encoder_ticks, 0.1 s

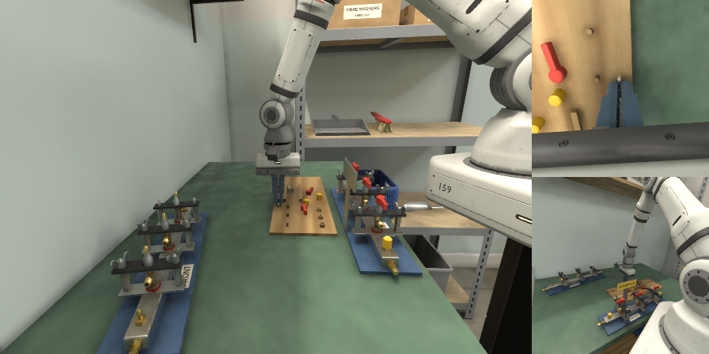R joints 37 44 114 0 22 -109, 444 -291 32, 0 0 -100, 95 -32 0, 2. Torso joints 601. Base. Camera 643 373 320, -23 -92 -31, -97 25 -3
2470,2548,3340,2046,2304,813,2,601,0,0,2048

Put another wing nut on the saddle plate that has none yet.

2463,2538,3336,2046,2318,818,0,601,0,0,2048
